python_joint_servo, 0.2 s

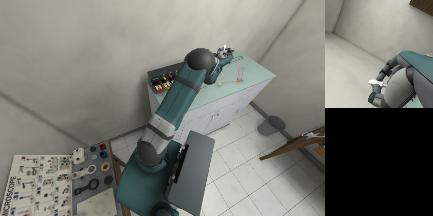R joints 103 45 94 -63 101, -80 -735 376, 41 -86 30, -90 -43 0, 2, tips 19 35 107, 19 57 108, 6 45 63. Torso joints 863. Base. Head -66 55. Camera -30 107 784, 23 -52 -82, -91 -41 0
arm.servo_j([1.800, 0.777, 1.645, -1.099, 1.758])
arm.gripper.move(0.002)
arm.move_thumb(0.019, 0.035, 0.107)
arm.move_index(0.019, 0.057, 0.108)
arm.move_middle(0.006, 0.045, 0.063)
torso.move(0.863)
base.move(0.000, 0.000, 0.000)
head.move(-1.151, 0.959)

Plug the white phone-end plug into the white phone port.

arm.servo_j([1.774, 0.766, 1.732, -1.046, 1.651])
arm.gripper.move(0.000)
arm.move_thumb(0.020, 0.055, 0.094)
arm.move_index(0.022, 0.039, 0.095)
arm.move_middle(0.007, 0.045, 0.063)
